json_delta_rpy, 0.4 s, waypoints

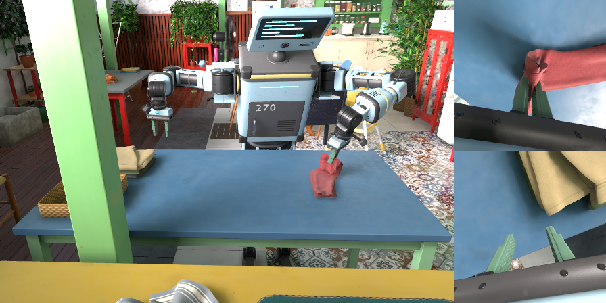R 160 -545 129, 1 -1 -100, -30 -95 0, 52. L 386 192 69, -23 -16 -96, 71 -70 -5, 8. Base. Camera 1696 -282 663, -92 3 -38, 3 100 -2

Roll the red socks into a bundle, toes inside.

{"right": {"position": {"x": 0.0, "y": -0.1, "z": -0.1}}, "left": {"position": {"x": 8.4, "y": -6.6, "z": 2.0}, "rotation": {"roll": 1.9, "pitch": 3.8, "yaw": 3.4}, "grip": 0.06}, "base": {"forward": 0.0, "left": 0.1, "turn_left": 0.0}}
